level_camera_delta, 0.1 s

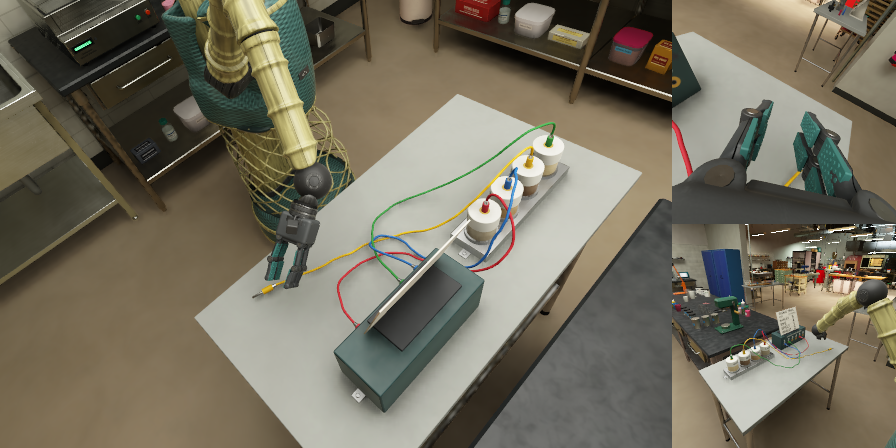R -256 847 507, -39 58 -71, -88 -1 48, 40. Camera 968, -12 79 60, 99 15 0

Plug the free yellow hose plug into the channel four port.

R483500513497519503500
